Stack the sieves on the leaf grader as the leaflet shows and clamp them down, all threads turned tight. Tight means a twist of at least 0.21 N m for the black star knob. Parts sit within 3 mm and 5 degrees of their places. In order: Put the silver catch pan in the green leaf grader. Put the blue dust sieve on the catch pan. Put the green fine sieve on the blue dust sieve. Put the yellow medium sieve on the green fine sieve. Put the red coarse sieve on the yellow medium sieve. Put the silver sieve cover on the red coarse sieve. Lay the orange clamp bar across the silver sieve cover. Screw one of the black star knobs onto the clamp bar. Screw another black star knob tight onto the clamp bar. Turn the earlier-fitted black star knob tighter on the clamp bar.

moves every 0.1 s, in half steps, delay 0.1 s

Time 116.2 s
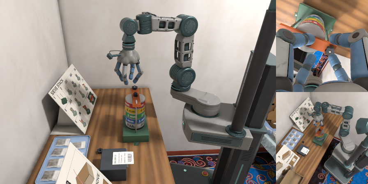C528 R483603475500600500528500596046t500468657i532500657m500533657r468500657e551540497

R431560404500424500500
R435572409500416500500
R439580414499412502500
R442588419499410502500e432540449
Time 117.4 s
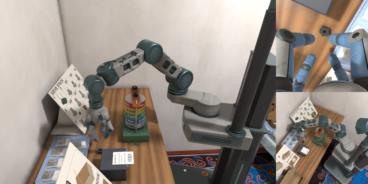C528 R450656431501600501405501531046t500468657i532500657m500533657r467500657e508565464

R497552497499488502500
R500528500499494502500
hold
R501504502
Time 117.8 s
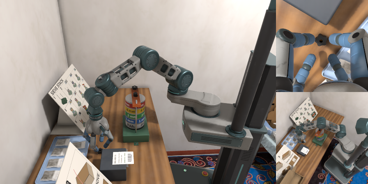C528 R449668429500600500402500521046t500468657i532500657m500533657r467500657e505570462

R500502500500500500500
hold
R502510499
R504528499
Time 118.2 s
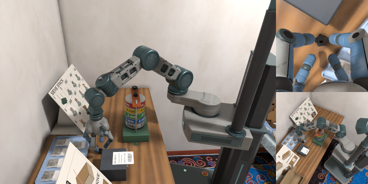C528 R449668429500600500402500521046t500468657i532500657m500533657r467500657e505570462

R506540498e495518497
R504542499e496520499
R501532502t500510500i490500500m500490500r510500500
R500518500t500511500i489500500m500488500r511500500
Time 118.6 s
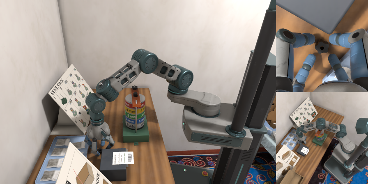C528 R450675429500600500402500521045t500468657i532500657m500532657r468500657e503574461

R500508500t500511500i489500500m500488500r511500500
Rt500505498i492500497m500492497r508500497
Rt500513493i480500489m500479488r520500489
Rt500521487i468500479m500466478r532500479
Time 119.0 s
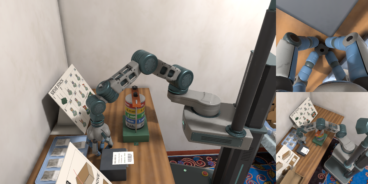C528 R450676429500600500402500521027t500478657i522500657m500523658r477500657e503575461

Rt500523486i466500477m500464476r535500477
R500500500r534500477
R500482500
R500456500500496500500
